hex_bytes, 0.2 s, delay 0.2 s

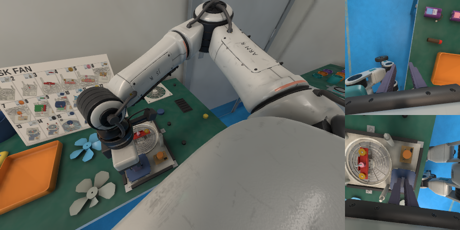R -121 395 149, 1 100 0, 45 0 -89, 11. L -408 310 -117, 0 100 -1, -67 0 74, 40. Base. Head -42 46. Camera 445, 0 72 69, 100 0 0

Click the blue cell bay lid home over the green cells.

7FE80081C800800800FFC800800800800800800B05800800800800800
